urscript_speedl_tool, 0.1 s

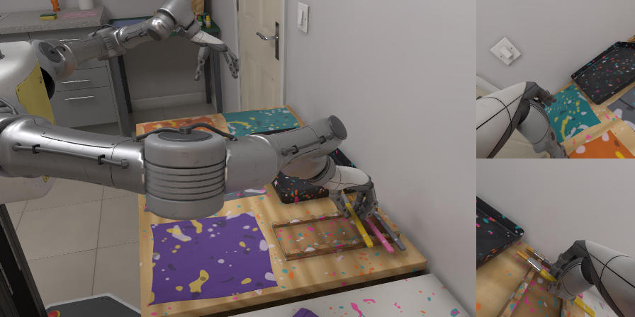R 234 573 754, 18 98 4, 96 -18 21, 8, tips 17 39 134, 24 64 135, 7 62 135, -11 61 132. L -88 420 1284, 0 100 0, -97 0 -22, 104, tips 9 10 133, 25 -112 135, 7 -113 135, -11 -113 131. Base. Camera 1427, -2 49 87, 100 4 0

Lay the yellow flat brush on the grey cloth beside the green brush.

speedl(in_tool([0.010, -0.008, -0.047, 0.00, 0.00, 0.00]), a=5) # right
rq_move(255) # right
set_thumb([0.000, 0.000, 0.000]) # right
set_index([0.000, 0.000, 0.000]) # right
set_middle([0.000, 0.000, 0.000]) # right
set_ring([0.000, 0.000, 0.000]) # right
speedl(in_tool([0.000, 0.000, 0.000, 0.00, 0.00, 0.00]), a=5) # left
rq_move(0) # left
set_thumb([0.000, 0.000, 0.000]) # left
set_index([0.000, 0.000, 0.000]) # left
set_middle([0.000, 0.000, 0.000]) # left
set_ring([0.000, 0.000, 0.000]) # left
set_base([0.000, 0.000, 0.00])
